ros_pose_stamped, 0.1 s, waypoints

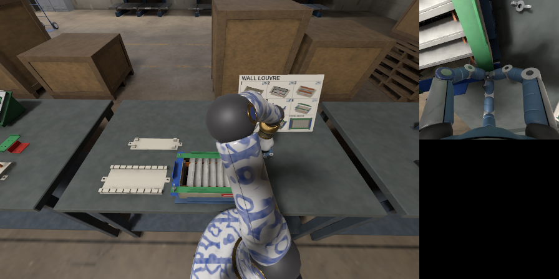R 459 -74 925, 0 0 -100, 70 -71 0, 11, tips 0 -15 132, 11 7 132, -10 6 132. Base. Head 0 49. Camera 18 151 1544, 66 0 -75, 0 -100 0
pose: {position: {x: 0.4593, y: -0.0742, z: 0.9247}, orientation: {x: 0.924, y: 0.381, z: 0.002, w: 0.001}}
gripper: {position: 0.0112}
thumb: {thumb_x: 0.0000, thumb_y: -0.0155, thumb_z: 0.1322}
index: {index_x: 0.0114, index_y: 0.0065, index_z: 0.1322}
middle: {middle_x: -0.0104, middle_y: 0.0064, middle_z: 0.1318}
base: {forward: 0.0000, left: 0.0000, turn_left: 0.000}
head: {pan: 0.002, tilt: 0.851}

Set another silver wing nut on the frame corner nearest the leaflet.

pose: {position: {x: 0.4593, y: -0.0722, z: 0.9247}, orientation: {x: 0.923, y: 0.384, z: 0.002, w: 0.001}}
gripper: {position: 0.0144}
thumb: {thumb_x: 0.0000, thumb_y: -0.0175, thumb_z: 0.1322}
index: {index_x: 0.0133, index_y: 0.0075, index_z: 0.1322}
middle: {middle_x: -0.0124, middle_y: 0.0074, middle_z: 0.1318}
base: {forward: -0.0001, left: -0.0001, turn_left: 0.000}
